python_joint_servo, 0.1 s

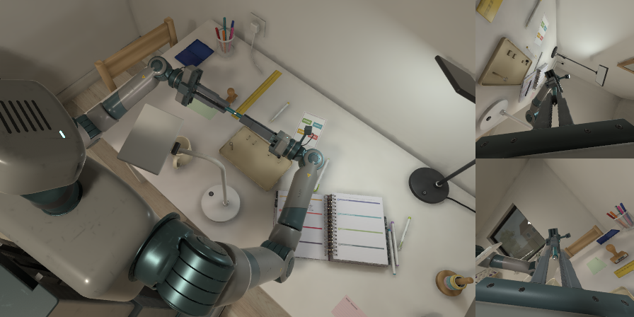R joints 19 17 -13 84 -63 78 -33, 568 -47 205, 0 99 15, 64 11 -76, 24. L joints 22 23 -20 97 -76 70 57, 567 35 216, 3 -99 -13, 56 -10 82, 12. Torso joints 752. Base. Camera 61 -329 1120, 37 22 -90, 53 -85 1
right.servo_j([0.323, 0.292, -0.228, 1.473, -1.099, 1.359, -0.571])
right.gripper.move(0.024)
left.servo_j([0.384, 0.408, -0.348, 1.691, -1.322, 1.230, 0.998])
left.gripper.move(0.012)
torso.move(0.752)
base.move(0.000, 0.000, 0.000)

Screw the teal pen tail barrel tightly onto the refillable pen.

right.servo_j([0.347, 0.286, -0.219, 1.460, -1.134, 1.403, -0.766])
right.gripper.move(0.022)
left.servo_j([0.383, 0.417, -0.361, 1.686, -1.299, 1.209, 1.184])
left.gripper.move(0.000)
